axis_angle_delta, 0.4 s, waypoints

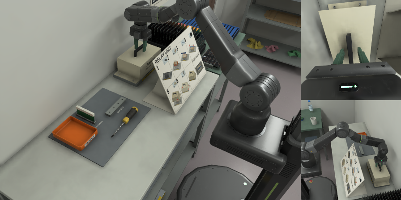R 728 -206 146, -1 0 -100, -100 1 1, 42. Base. Camera 74 901 934, 34 -66 -68, -87 -50 5

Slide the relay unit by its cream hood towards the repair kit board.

position: 0.0 0.0 -1.4; rotation: -0.09 -0.39 -0.92 0.6; gripper: 0.2
base: 0.0 0.0 0.0
